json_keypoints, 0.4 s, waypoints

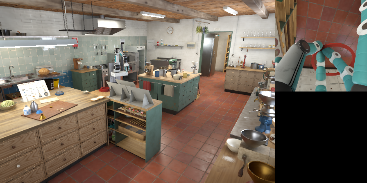R 527 2 358, 6 16 -98, 34 92 17, 4, tips 0 -9 147, 96 -31 142, 6 8 147, -7 8 147, -89 -29 145. Base. Camera 3480 -1586 975, -81 50 -30, 52 85 0
{"arm": {"points": [519.5, -17.6, 476.1, 522.9, -9.5, 355.8, 531.2, 12.9, 360.0], "thumb": [0.0, -9.4, 147.0], "index": [96.0, -31.0, 142.4], "middle": [6.3, 8.0, 146.5], "ring": [-6.8, 8.4, 147.3], "little": [-89.3, -29.0, 144.7]}, "base": [0.0, 0.0, 0.000]}

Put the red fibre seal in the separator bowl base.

{"arm": {"points": [519.7, -17.0, 476.1, 523.8, -6.9, 356.2, 530.6, 11.6, 359.6], "thumb": [-1.0, -2.5, 143.7], "index": [95.9, -30.9, 142.5], "middle": [2.5, 1.8, 142.5], "ring": [-4.6, 2.5, 144.2], "little": [-89.2, -29.0, 144.7]}, "base": [-61.4, -51.7, 0.039]}
